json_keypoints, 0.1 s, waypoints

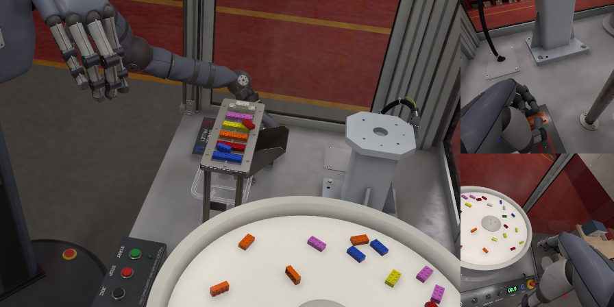R 610 -10 1381, 0 0 -100, 100 0 0, 96, tips 15 -12 123, 21 106 124, 4 106 125, -13 107 122, -28 104 102. L 356 646 749, 30 -39 -87, -79 -62 0, 1, tips 17 -34 107, 19 -58 109, 6 -43 74, -10 -41 66, -22 -39 60. Base. Camera 1146 -297 1721, -55 56 -62, 68 73 6
{"right": {"points": [610.5, -10.1, 1501.3, 552.4, -10.1, 1381.3, 668.4, -10.1, 1381.3], "thumb": [14.9, -12.0, 123.1], "index": [21.1, 105.6, 124.2], "middle": [4.0, 106.3, 125.3], "ring": [-12.5, 106.7, 121.6], "little": [-28.1, 104.3, 102.2]}, "left": {"points": [320.4, 691.9, 854.3, 347.8, 639.1, 749.5, 364.7, 652.3, 749.5], "thumb": [17.5, -33.9, 106.6], "index": [18.6, -57.6, 108.6], "middle": [6.0, -43.2, 73.9], "ring": [-10.0, -40.6, 65.8], "little": [-21.5, -38.9, 59.7]}, "base": [0.0, 0.0, 0.000]}

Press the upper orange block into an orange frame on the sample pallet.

{"right": {"points": [610.3, -9.9, 1501.2, 552.3, -9.9, 1381.2, 668.3, -9.9, 1381.2]}, "left": {"points": [319.4, 690.8, 849.4, 347.5, 639.3, 744.2, 363.6, 652.0, 744.3], "thumb": [17.5, -36.9, 106.6], "index": [18.7, -56.5, 108.5], "middle": [5.7, -43.4, 73.7], "ring": [-10.1, -40.6, 65.9], "little": [-21.4, -39.0, 59.1]}}
